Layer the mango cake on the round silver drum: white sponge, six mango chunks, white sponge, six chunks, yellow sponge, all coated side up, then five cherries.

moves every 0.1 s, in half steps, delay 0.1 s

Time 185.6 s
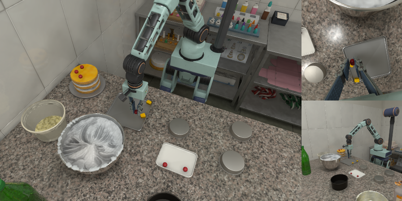C549 R489700407501600500406501535018e530585470

R420480571
R418482571502504502500
R420484571502504500500
R418482573500504500500e468506536
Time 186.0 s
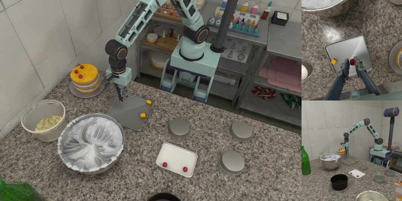C549 R471695423500600500407501537018e525584477

R418482573500504500500
R416480575500504502500
R418482571500504502500
R418482573502504500500
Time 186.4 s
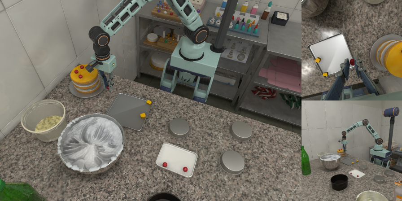C549 R452691439501600499408501540018e518586485

R418482573502504500500
R420484571500504502500
R422488569500504502500
R437504556500504500500
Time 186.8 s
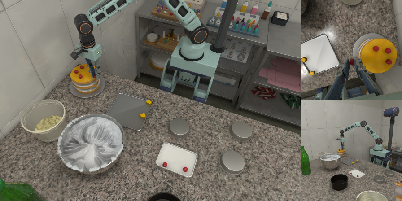C549 R434687454501600500410501543018e510591490

R454520541
R475534522
R491538509
R498530500
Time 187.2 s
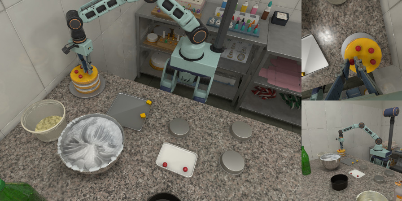C549 R424691464501600500410501545018e503598492

R502518500
R502508500
hold
hold
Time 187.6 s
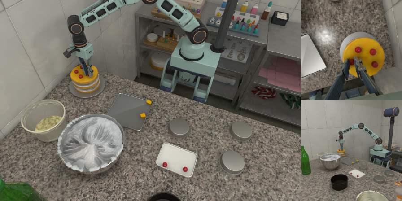C549 R424695464501600500410501545018e502599492

R500500498500500500510
hold
R500500500
hold
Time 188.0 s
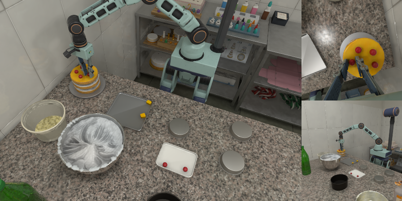C549 R424695464501600500410501545028e502599492

R500498500
R500488500
R502476498
R506462494
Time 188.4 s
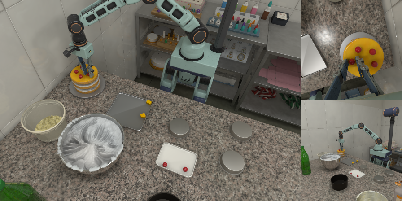C549 R424694464501600500410501545028e502598492

R515454485500498500500
R530458470500496500500
R545470457500492500500
R559490442500490500500
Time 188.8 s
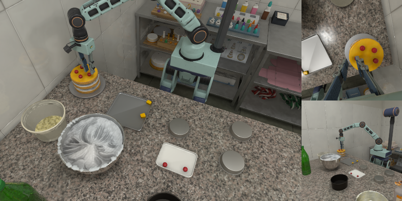C549 R429685459500600500409500543028e506594491

R570506432500488500505
R576514425500488500500
R575516423500488500500
R577516421500488498500
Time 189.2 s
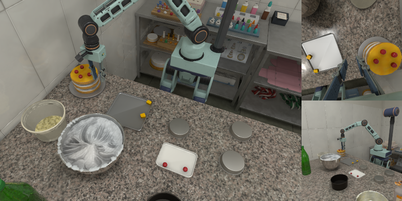C549 R444686444500600500406500534033e515588487

R578516425500488498500
R578518425500486500500
R577518423500486500500
R575516423500488500500
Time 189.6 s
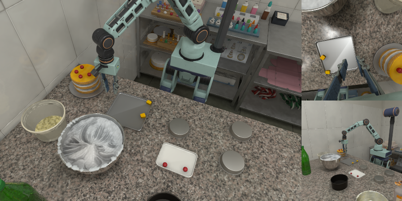C549 R462690427500600500403500525033e521585481

R576516425500488500500
R578516425500488498500e512504473
R577516423500488498500
R575518423500486500500
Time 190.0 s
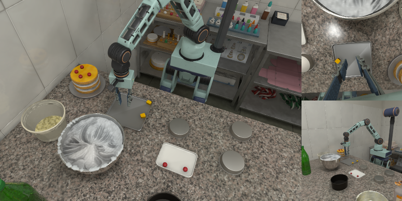C549 R479693411500600500401500516033e526585474

R577518423498486500500
R577516423498488500500
R577516423500488500500
R578518425500488500500
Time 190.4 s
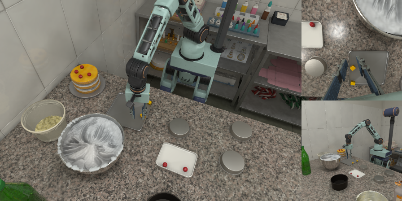C549 R496697394500600500400500506033e530588466

R577518423498488500500
R577516423498486500500
R576516425500486500500
R577518423500488498500
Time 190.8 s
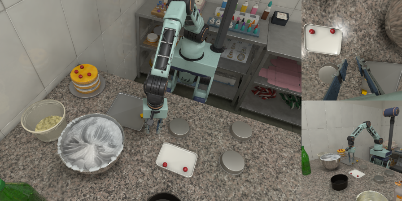C549 R513701377500600500400500496033e534593455

R575518423498488498500
R577518423498488500500
R578516425498488500500
R574518427500488500500
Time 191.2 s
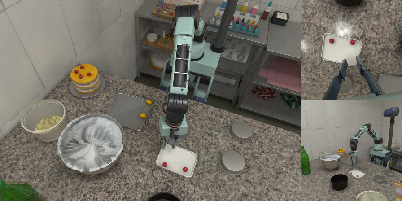C549 R531705361500600501401500487033e540603443

R570520430500488500500
R557522442498490500500
R542522459498492500500
R524516474
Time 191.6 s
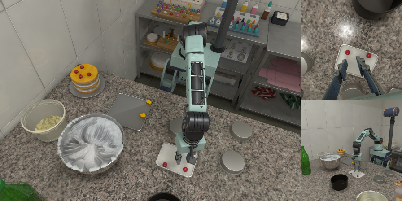C549 R545709347500600501402500478033e548615432

R513514487498498500500
R504506496
hold
hold
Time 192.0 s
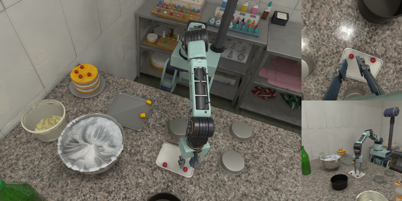C549 R547711344500600500403500477033e550620429

R500510500
R500520500
R500534502
R502540500
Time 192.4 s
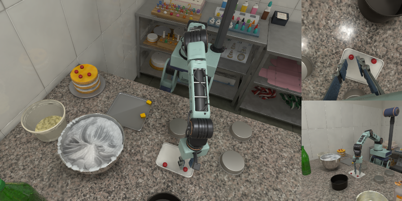C549 R547714344500600500403500477033e550620429

R502532500
R500522500
R500510502
hold
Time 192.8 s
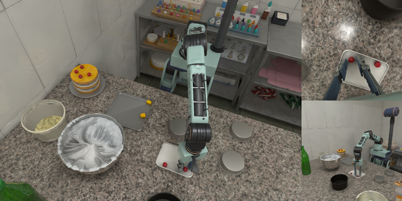C549 R547721345500600500403500477033e550623428

hold
R500500498500500500485
hold
R500500500
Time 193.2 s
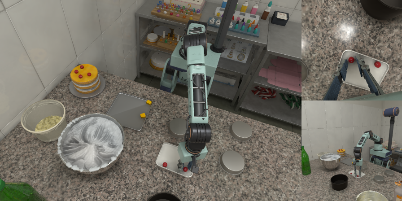C549 R547721344500600500403500477027e550623428

hold
R500498500500500500497
R500488500
R498476500
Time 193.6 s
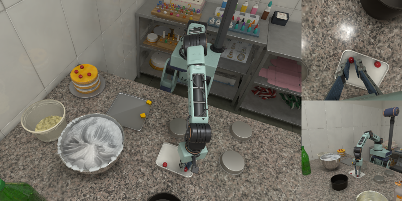C549 R547721344500600500403500477017e550623428

R494460504
R491452511
R489458513
R491474511
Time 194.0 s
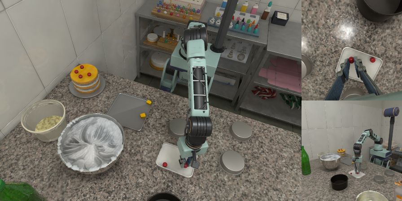C549 R546712346500600500403500477017e550618430

R494488504
hold
hold
hold
R489498511
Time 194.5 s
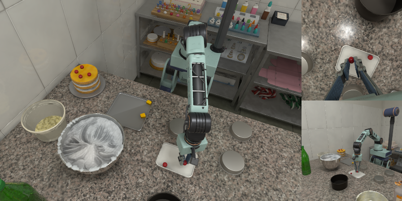C549 R545709347500600500403500477017e549616431

R476496526500502500500
R457490547500506500500
R442488564500506498500e459448547
R433486576500506498500e455444557
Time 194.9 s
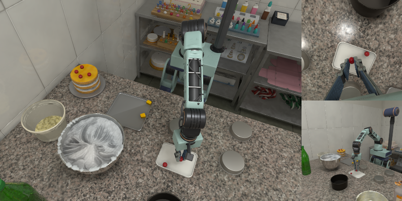C549 R540708352500600500402500479017e546610435

R427484581500508500500
R429484582502508500500
R427484583502508500500
R425484581502508500500
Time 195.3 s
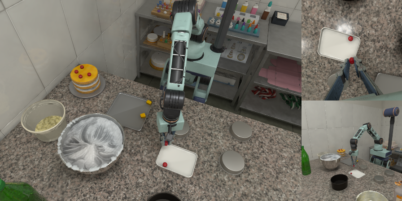C549 R524705369500600499401500484017e537598448

R425484581502508500500
R427484583502508500500
R425484583500508500500
R427484583500508500500
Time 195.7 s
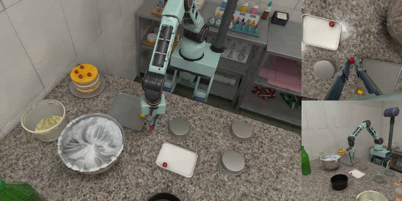C549 R508702387500600500400500490017e532590460

R427486583502508500500
R427486581502508500500
R425484581502508500500
R425484583502508500500
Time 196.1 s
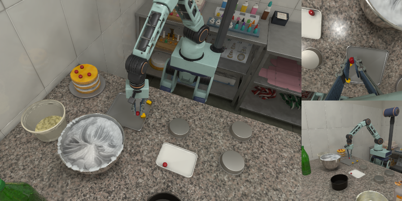C549 R491699405500600499400500496017e529585471

R427484581500506500500
R427486581500506500500
R425484583502508500500
R425484583502508502500
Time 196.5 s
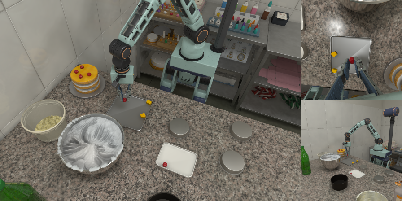C549 R475695423500600499400500501017e525583481

R427486583502508502500
R427486581500508500500
R425486583500508500500
R427484581500508500500e470510534
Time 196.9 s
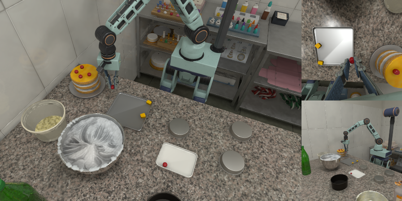C549 R458692441500600500400500508017e521583488

R427484581502508500500
R427486581502508502500
R427486581500508502500
R429486580500508500500
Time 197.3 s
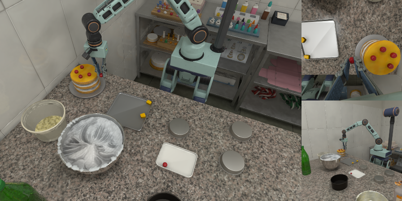C549 R441688459500600500401500514017e514586494

R431492576500508500500
R444508560
R459522545500504502500
R478534525
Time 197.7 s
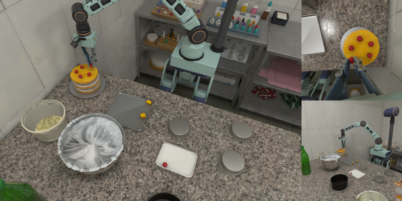C549 R427687475501600500402501519017e506592500

R493538508
R498530500
R500516500
R500508500
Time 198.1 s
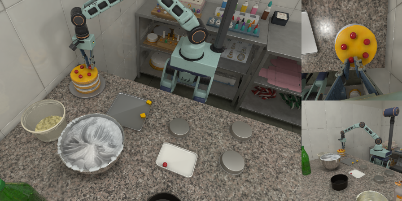C549 R424694478500600500402500520017e503595500

hold
hold
hold
R502500500500500500511
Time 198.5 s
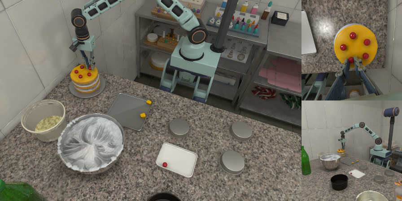C549 R423695478500600500402500520017e503595500

hold
hold
hold
R500496500
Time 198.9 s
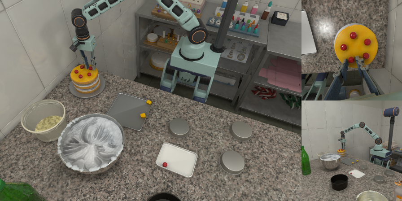C549 R424695478500600500402500520028e503595500

R500484500
R500466500
R508440502
R520420505
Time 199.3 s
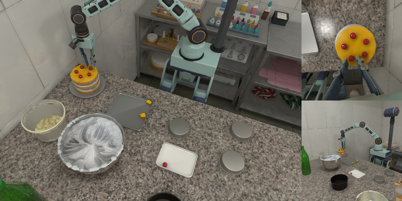C549 R424690478500600500402500520028e504594500

R543416511
R563424516500500500540
R573438518500500498540
R571454518500500498540
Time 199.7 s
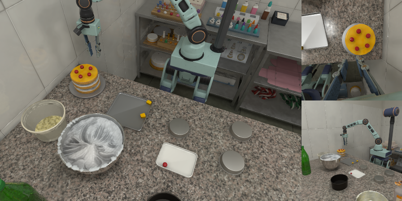C549 R435673481499600500402499520035e515584503

R553474515500500498540
R537490508500500498540
R516498503502500498540
R504500502502500498540
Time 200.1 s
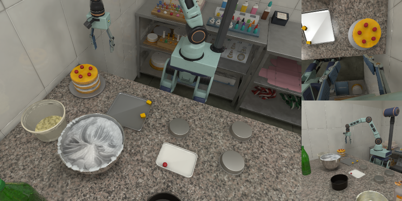C549 R445667484499600500402500520089e528576505

R500502500500500498540
R500502500500500500528
R500500500500500500500
hold
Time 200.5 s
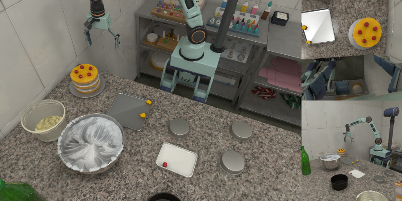C549 R445668484500600500402500520138e528576505

hold
hold
hold
hold
